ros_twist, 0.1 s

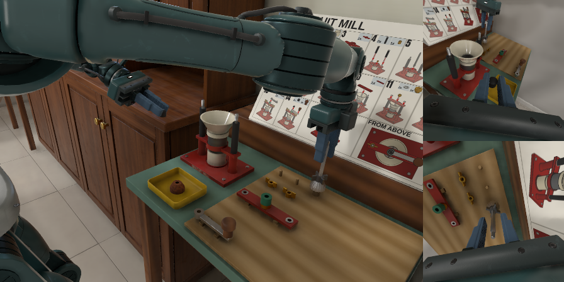R 577 -390 122, -1 -2 -100, 99 -15 -1, 29. L 386 -40 179, 28 -86 -42, -95 -32 1, 17. Base. Camera -46 -604 466, 66 59 -47, 68 -73 3

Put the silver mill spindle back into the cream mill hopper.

right_twist: {linear: {x: 0.000, y: 0.000, z: 0.000}, angular: {x: 0.00, y: 0.00, z: 0.00}}
right_gripper: {position: 0.000}
left_twist: {linear: {x: 0.000, y: 0.000, z: 0.000}, angular: {x: 0.00, y: 0.00, z: 0.00}}
left_gripper: {position: 0.000}
cmd_vel: {linear: {x: 0.000, y: 0.000}, angular: {z: 0.00}}
